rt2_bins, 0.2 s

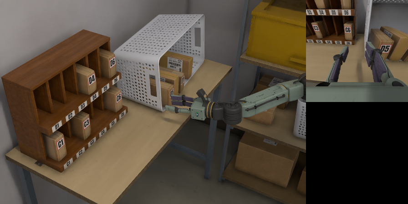R 827 -6 94, 98 10 -15, 10 -100 0, 48. Base. Camera 229 1133 1037, 42 -69 -59, -85 -52 1

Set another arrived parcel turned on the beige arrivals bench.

0 127 89 129 128 129 131 155 128 128 128
